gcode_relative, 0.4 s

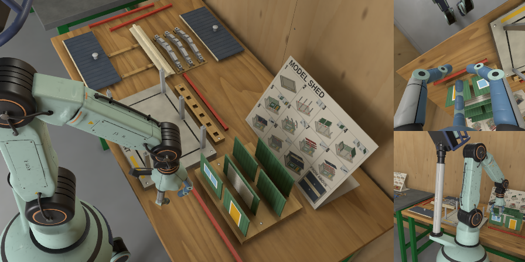R 266 -98 180, 1 0 -100, 85 53 1, 33, tips 0 -24 147, 21 12 146, -21 12 147. Base. Camera 62 -605 1218, 29 51 -81, 87 -49 0

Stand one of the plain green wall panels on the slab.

G91 G1 X0.0 Y0.0 Z0.0 A0.0 B0.0 C0.0 S32.9
M100 (base) 0.7 -27.3 0.2
